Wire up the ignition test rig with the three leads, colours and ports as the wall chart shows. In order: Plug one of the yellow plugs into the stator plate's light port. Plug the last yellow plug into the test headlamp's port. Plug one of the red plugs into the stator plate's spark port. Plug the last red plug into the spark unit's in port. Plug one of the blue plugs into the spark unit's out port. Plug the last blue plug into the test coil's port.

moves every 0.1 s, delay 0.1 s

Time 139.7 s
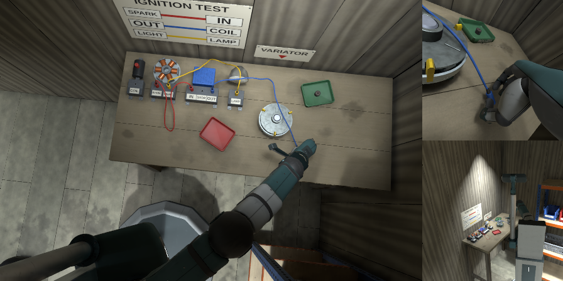C579 R574797296495600508584500554012t517528607i517566608m506544574e506683233

Ri501495500
Ri501495500
R500500500t500501500i501495500
Rt500502500i500495500
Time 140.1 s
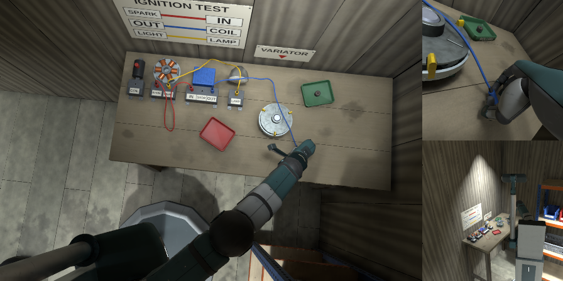C579 R574799296495600508584500554004t517533607i518561608m506544574e507684234

Rt500501500i500499500
Rt501508495i502491494m500500498
Rt503518488i504483487m500500497
Rt503524483i505478482m500500497
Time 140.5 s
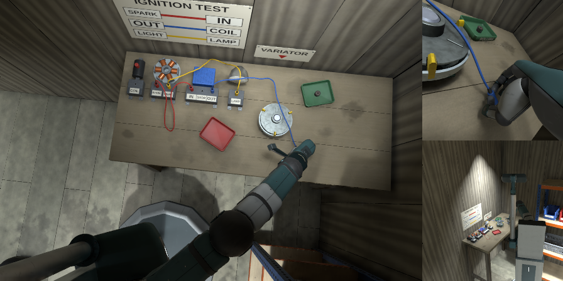C579 R574799296495600508584500554002t517534606i519557608m506544574e507684234

R500499500t503523485i505478484m500500497
R500496500t503523485i505477483m500500497
R500493500t503523486m500500497
R500489499m500500497
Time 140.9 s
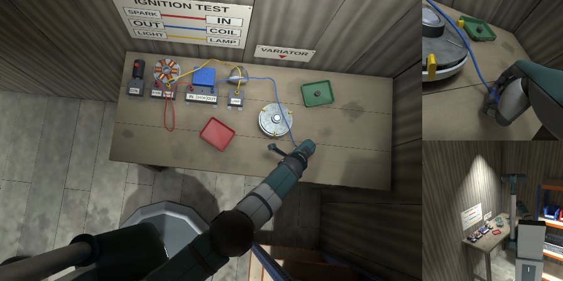C579 R574798296495600508584500554000t518536605i519556607m506544570e506683233

R500487499
R500491500m500500497
hold
Rm500500497
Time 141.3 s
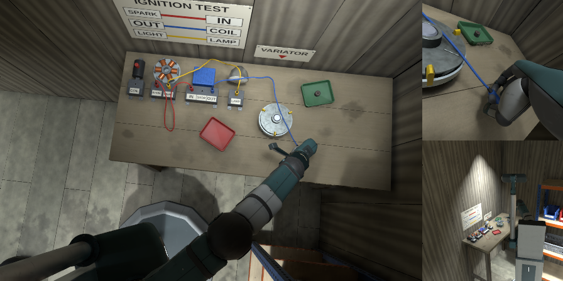C579 R574794296495600508584500554000t517536605i519556608m506544566e505680233

hold
hold
Rm500501499
R500497500
R500483500
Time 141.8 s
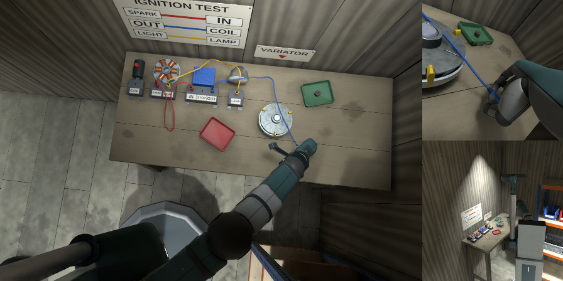C579 R574794296495600508584500554000t517536605i519556608m506544563e505680233

R499466500501500500500
R498452500502502500500
R497446501503503500500
R494443502505504500500
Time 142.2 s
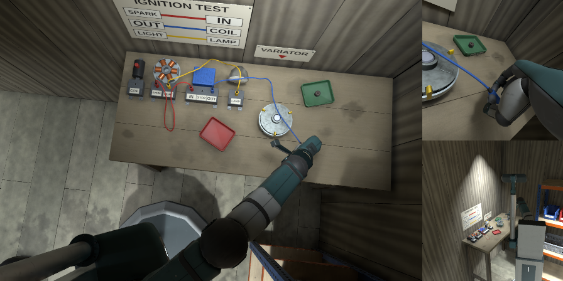C579 R573779296495599510585499553000t517536605i519556608m506545563e502672230

R491443503507505500500
R487444503509506500500
R483447504511507500500
R474452504513508501500
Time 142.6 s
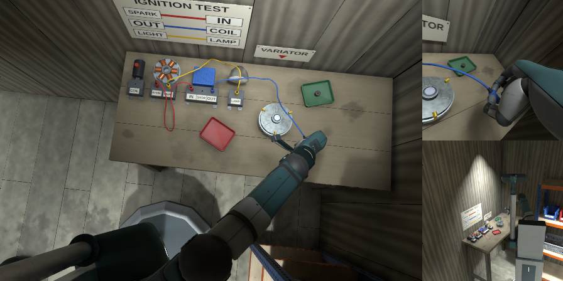C579 R569755297497598521589493545000t517536605i519556608m506545563e493657224

R464458504515508502500
R455468504516507502500
R449478505517505502500
R445487506516502503500
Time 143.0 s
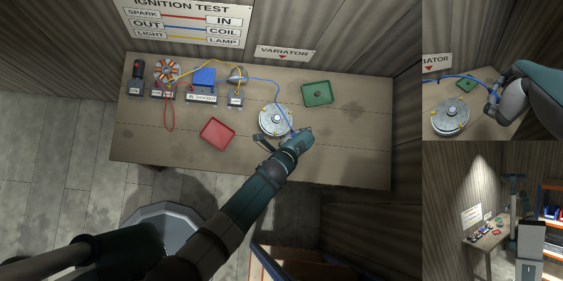C579 R553738300498590543593486533000t517536605i519556608m506545563e480644216

R443494508514500503500
R442498509513498504500
R442501511512497505500
R443504513512496505500
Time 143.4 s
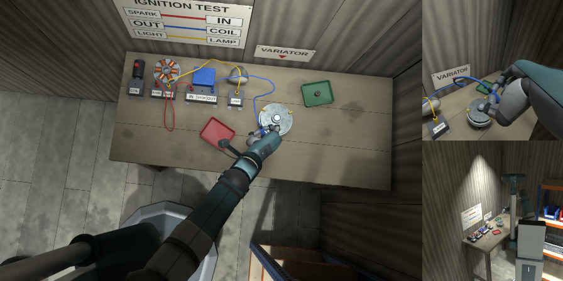C579 R529735303495579561594484529000t517536605i519556608m506545563e469638212

R444506516511495505500
R445507518510494505500
R445508519509493505500
R445509521509492505500
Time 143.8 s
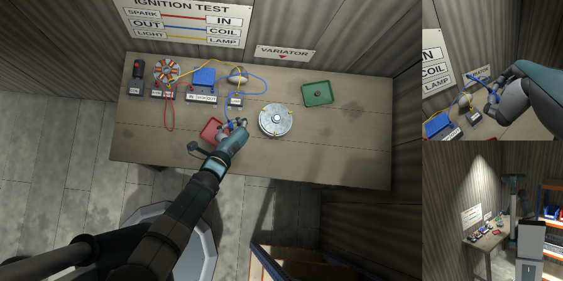C579 R506737309485568572593485534000t517536605i519556608m506545563e463637213

R446510524509492506500
R447511526508492506500
R449511527508492506500
R449512528507492506500
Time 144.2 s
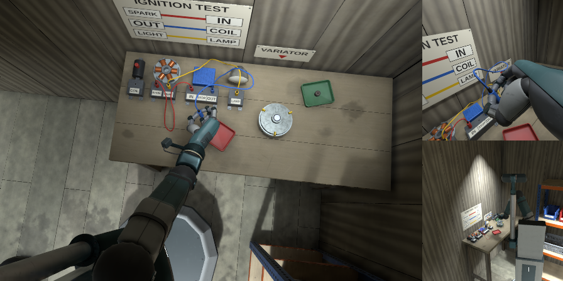C579 R484741319471557577590488543000t517536605i519556608m506545563e460640222

R450513529506492506500
R451514530506492506500
R453515531506492507500t505522486i506477481
R454516532506493507500
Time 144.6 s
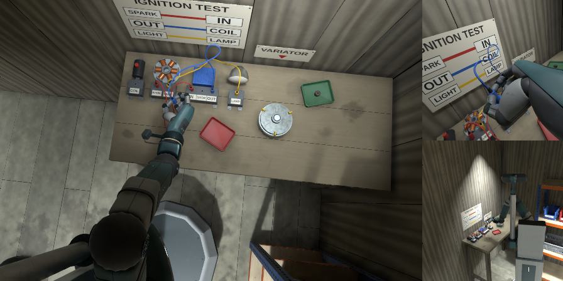C579 R463746332457547577585492552000t517536605i519556608m506545563e456647234

R455517532505493507500
R455518532505493506500
R456520532505493506500
R458523533504494506500
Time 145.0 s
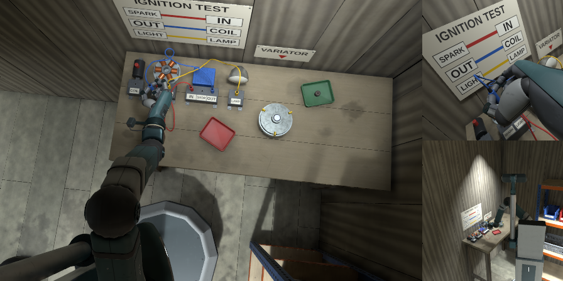C579 R443753345445536575580495560000t517536605i519556607m506545563e449658246

R460526532504495506500
R464532530503495506500
R470538526503496505500
R482545516502498503500
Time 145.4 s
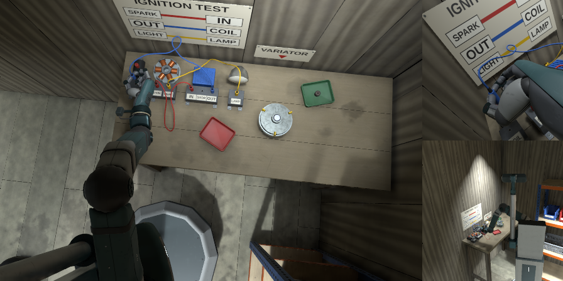C579 R427765358437527572575499566000t518536605i519556607m506545563e442674258

R493547506
R500536501500500500500
R501522500
R501510500
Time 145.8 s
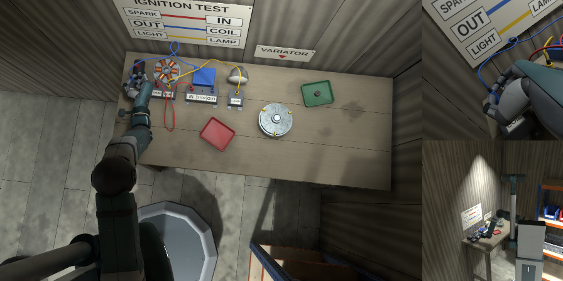C579 R423782361435525572574500567000t518536605i519556607m506545563e439692265

hold
hold
hold
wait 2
R501503499500500498500
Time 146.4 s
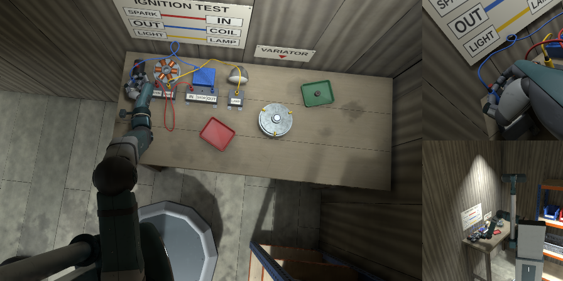C579 R423783361435525572574500567000t518536605i519556607m506545563e439694265

R502506498500500497500
R501506498500500498500
R500504499
R500504500
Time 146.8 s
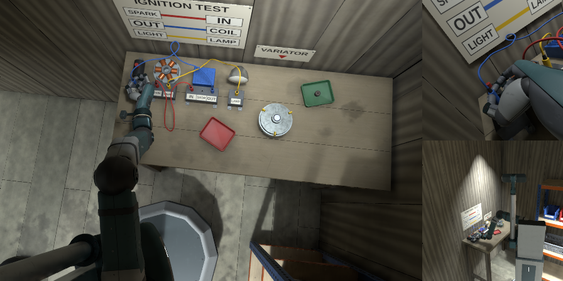C579 R423785360436527572574498567000t518536605i519556607m506545563e439695266

R500505500
R500505500
R500504500
R500504500
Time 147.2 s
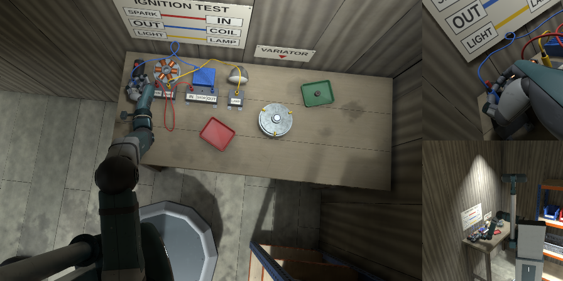C579 R424787361436527572574497567000t518536605i519556607m506545563e439697266

hold
hold
R499504499
R499506499
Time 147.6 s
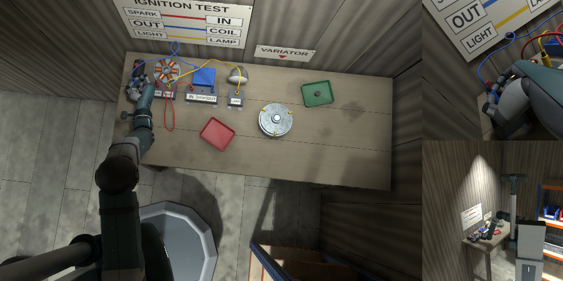C579 R424787361436527572574497567000t519536605i519556607m506545563e439697266

R499508499
R499510498
R499512498
R499513498499500500500t502522487
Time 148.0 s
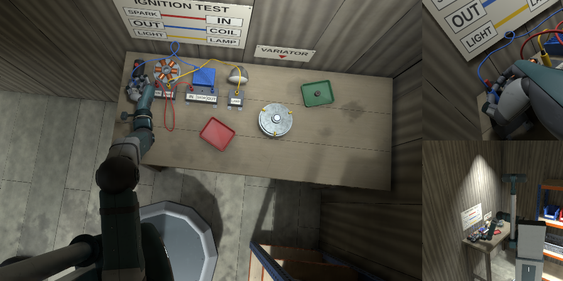C579 R423788361436526572574497567000t520536605i519556607m506545563e439698266

R499513499
R500513498t501523485i505477483
hold
hold
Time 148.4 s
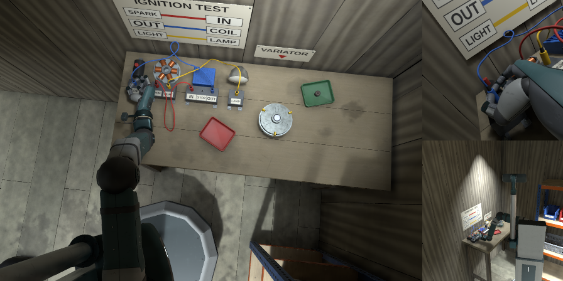C579 R423790360436526572574496568000t520536604i519556607m506545563e439700267

hold
R499506499
R499501499t500517490i503482488
R499500499t500506497i501493496
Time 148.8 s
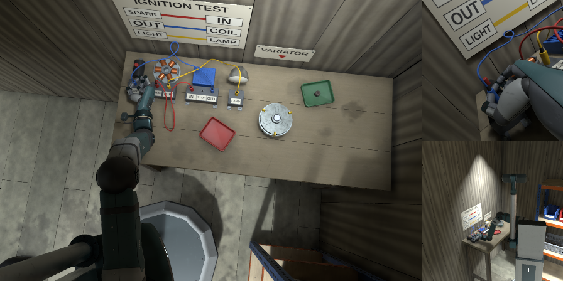C579 R423790360436527572574497568000t520536604i519556607m506545563e439700266

Rt501499500i500501500
Rt501497501i500502500
Rt501495501i500504499
Rt497483500i498517499m500499505
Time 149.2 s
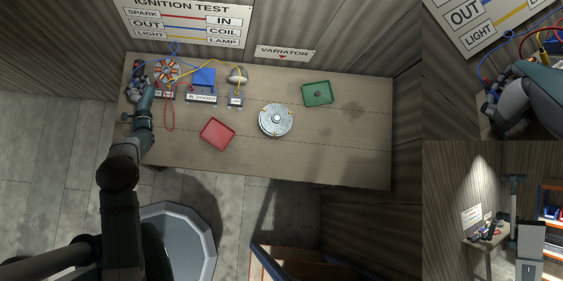C579 R423789360436527571574497568003t521534605i519559608m506545563e439699266

R500500500t496484501i497520499m500498507
Rt497490501i498512500m500498507
Rt498497500i499502500m500500506
Rt499500500m500501504
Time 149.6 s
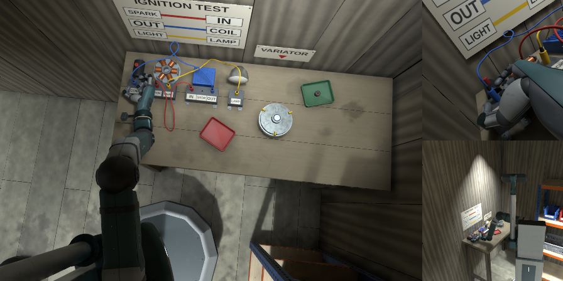C579 R423790360435527571574498568026t517519606i516577607m506542570e439699266

Rt499500500m500501503
R500499500
R500499499
R502499497
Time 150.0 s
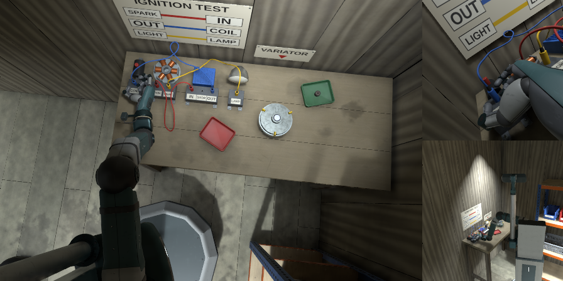C579 R423789360435527571574498568025t516519606i516575607m506544574e439699266

R505498495
R510496489500501500500
R514494484500502500500
R515487481500502500500
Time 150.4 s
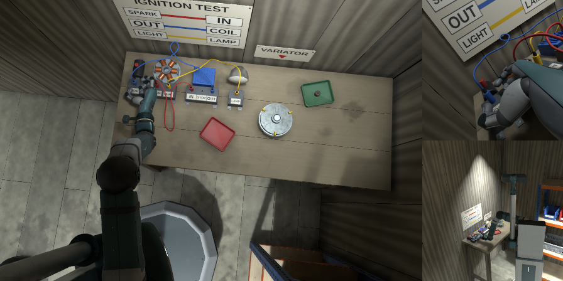C579 R426788357437527572575497566025t516519606i516575607m506544574e440697266

R516479479500503500500
R520471474
R519466469500503501500i499503500
R512464467500502500500i500501500
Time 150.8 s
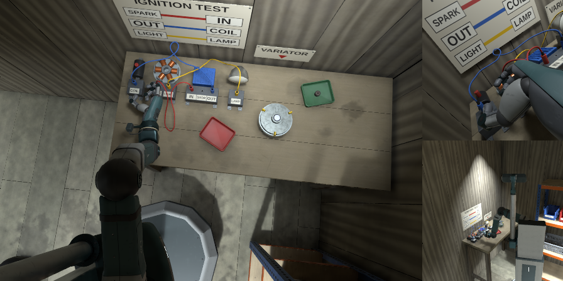C579 R434779347440528575577497563025t516519606i516575607m506544574e443686263

R507464466
R499465465
R491468465501498501500
R485475472501497501500
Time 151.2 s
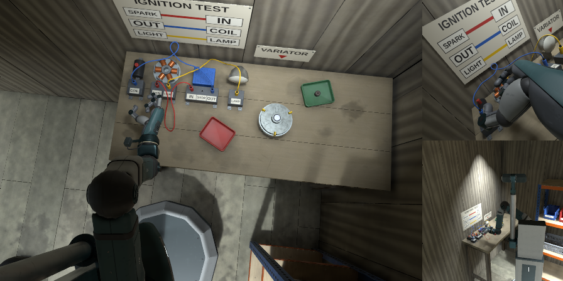C579 R436764332441528576578497562026t516519606i516576607m506544574e445669255

R484484481500497500500
R489493490
hold
hold
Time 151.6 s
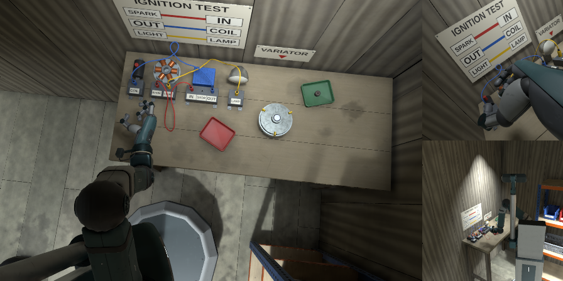C579 R431758325438528574576497565026t516519606i516576607m506544574e443661249

hold
hold
hold
hold
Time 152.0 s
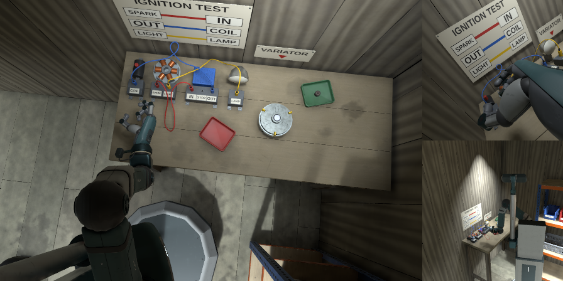C579 R431758325438527574576497565026t516519606i516576607m506544574e443661249

hold
hold
hold
hold
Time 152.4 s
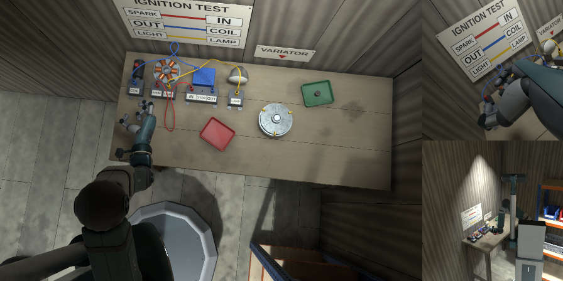C579 R431758325438527574576497565026t516519606i516576607m506544574e443661249

done
